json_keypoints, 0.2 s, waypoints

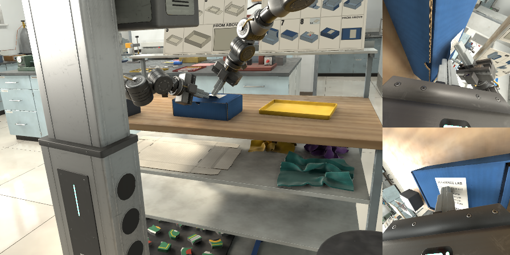R 546 -2 85, -2 58 -82, 3 -82 -58, 0. L 464 -2 87, 84 -39 -38, 42 2 91, 0. Base. Camera -595 -582 331, 81 50 -29, 51 -86 -5
{"right": {"points": [548.2, -70.6, 183.0, 545.6, 6.6, 90.6, 546.2, -9.7, 79.1]}, "left": {"points": [363.7, 45.1, 133.5, 468.4, -1.5, 96.6, 459.8, -1.9, 78.2]}, "base": [0.0, 0.0, 0.000]}

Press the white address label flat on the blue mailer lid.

{"right": {"points": [547.9, -71.5, 178.9, 545.4, 5.7, 86.5, 546.0, -10.7, 74.9]}, "left": {"points": [362.6, 44.4, 133.3, 470.3, -2.1, 102.7, 455.7, -2.6, 71.7]}}
